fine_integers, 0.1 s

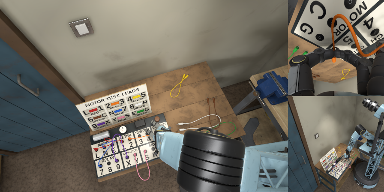R 332 393 86, 25 -12 -96, 65 76 8, 0, tips 0 -16 158, 30 109 169, 0 3 161, -30 107 171. Camera 108 483 1172, 42 0 -91, -14 -99 -6
33211,39277,8558,10091,26729,-316,0,0,-1550,15756,3034,10904,16922,0,320,16075,-3034,10708,17066

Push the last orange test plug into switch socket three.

33231,39336,11612,10104,26715,-340,0,0,-753,15405,3034,10167,17363,0,-931,15273,-3034,10278,17298
